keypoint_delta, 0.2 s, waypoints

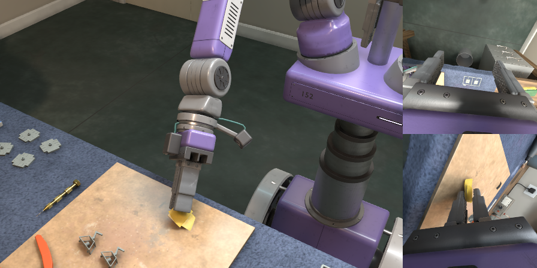R -33 555 498, -19 67 -72, 33 -65 -69, 16. L 316 322 621, 0 100 0, 85 0 -53, 94. Camera 1493, 0 63 78, 100 0 0

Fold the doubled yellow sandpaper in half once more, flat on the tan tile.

R500499500499504504502497497 L500500500
